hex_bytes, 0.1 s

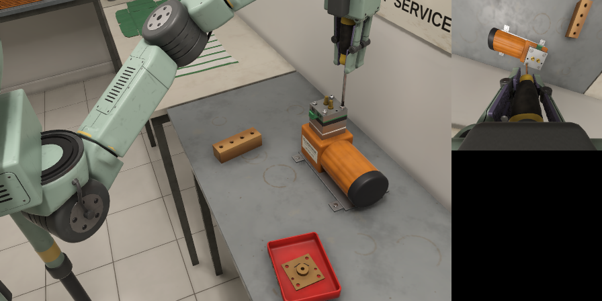R 192 391 709, 0 100 1, -63 0 78, 24. Base. Camera 665, -7 64 76, 99 11 0

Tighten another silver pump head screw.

8038017DA8017F97A2FFF800800800
